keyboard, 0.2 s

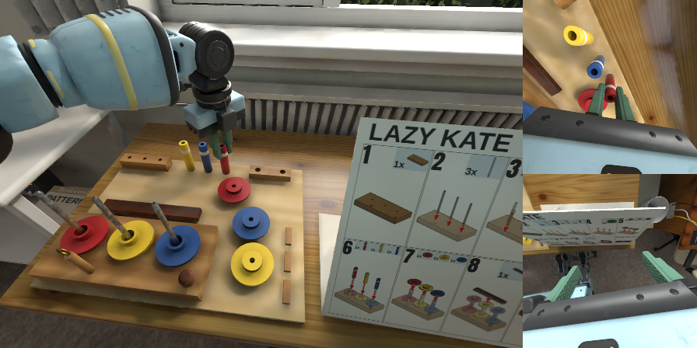R 409 65 98, 0 100 0, 100 0 5, 110. L -88 328 389, 0 100 1, 72 -1 69, 19. Base. Head -3 46. Camera 407, 0 72 69, 100 0 0

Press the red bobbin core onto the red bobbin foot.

L> r4 x11
